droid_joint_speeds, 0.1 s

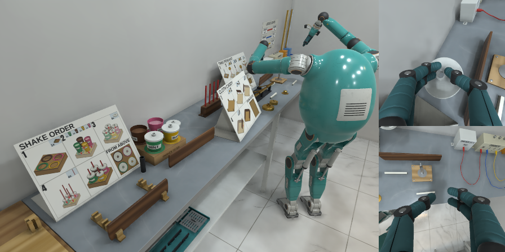R joints 99 40 -37 78 -114 102 -90, 615 -91 333, 46 15 -87, 71 -65 26, 22, tips 0 -21 146, 12 19 146, -12 19 146. L joints 67 51 -29 85 44 -73 102, 704 270 180, 72 -4 -69, -28 -93 -24, 10, tips 0 13 144, 12 -9 144, -12 -18 147. Torso joints 468. Base. Camera -1415 1008 722, 88 -7 -48, -8 -100 0

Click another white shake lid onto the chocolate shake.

[0.01, 0.00, 0.00, 0.00, 0.00, 0.00, 0.00, 0.83, 0.000, 0.000, 0.000, 0.000, 0.000, 0.000, 0.000, 0.000, 0.000, 0.20, 0.27, 0.18, 0.31, 0.20, -0.53, 0.23, 1.00, 0.000, -0.013, -0.007, 0.000, 0.014, -0.004, 0.000, 0.010, -0.005, -0.001, 0.000, 0.000, 0.00]
